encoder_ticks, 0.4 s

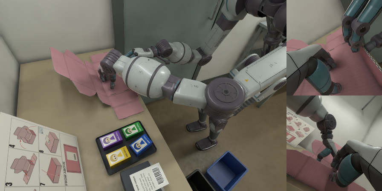R joints 28 12 -9 121 -1 -35 13, 734 -146 883, 73 11 -67, 67 10 74, 18, tips 21 40 152, 30 78 154, 6 78 154. L joints 97 16 -77 67 85 -54 -28, 849 -118 823, 1 0 -100, -33 95 -1, 52, tips 21 -22 153, 30 -94 154, 6 -95 154. Torso joints 433. Base. Camera 892 565 1474, -24 -62 -75, -96 28 7
2362,2187,1941,3428,2042,1652,2191,18,21,40,152,30,78,154,6,78,154,3148,2229,1167,2806,3013,1439,1732,52,21,-22,153,30,-94,154,6,-95,154,433,0,0,2048

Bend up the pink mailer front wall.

2288,2191,1952,3458,2032,1694,2193,24,21,36,154,30,80,155,6,79,154,3137,2233,1170,2807,3015,1451,1725,54,24,-19,154,30,-94,154,6,-95,154,433,0,0,2048
